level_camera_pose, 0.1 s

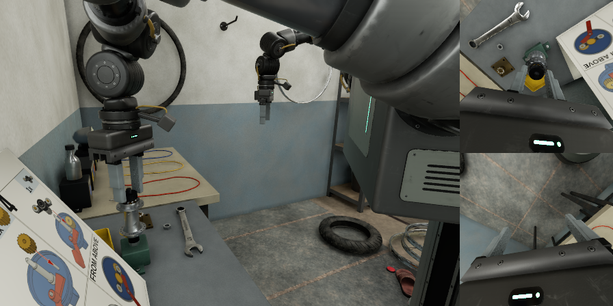R 145 138 1044, 0 100 0, -29 0 -96, 110. L -189 195 446, 0 100 0, -35 0 -94, 36. Camera 1146, 0 26 97, 100 -1 0
R536534511500600500471500404110 L453549361500600500465500406036

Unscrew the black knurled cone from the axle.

L453549361500600500437500422036
